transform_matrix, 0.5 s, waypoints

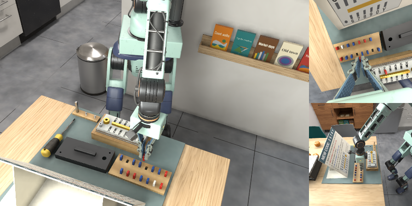R 571 23 89, 0 0 -100, -34 -94 0, 6. Base. Camera 1155 -16 864, -73 6 -68, 0 100 9
matrix: 0.939 -0.344 0.000 0.571 -0.344 -0.939 0.001 0.023 0.000 -0.001 -1.000 0.089; gripper: 0.006
base: 0.000 0.000 0.000

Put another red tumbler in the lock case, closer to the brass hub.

matrix: 0.939 -0.344 -0.003 0.480 -0.344 -0.939 0.001 -0.062 -0.003 0.000 -1.000 0.112; gripper: 0.004
